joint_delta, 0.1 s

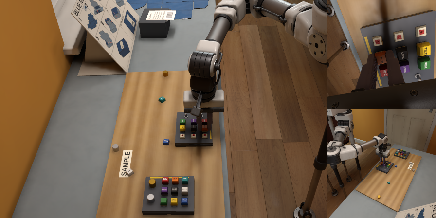R joints 65 86 -97 137 -98 88 -17, 567 22 50, 0 0 -100, 100 -1 0, 17. Torso joints 588. Base. Camera 571 855 885, 10 -73 -67, -99 -5 -9

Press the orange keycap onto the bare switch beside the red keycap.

R501500500499500500498510 B500500500
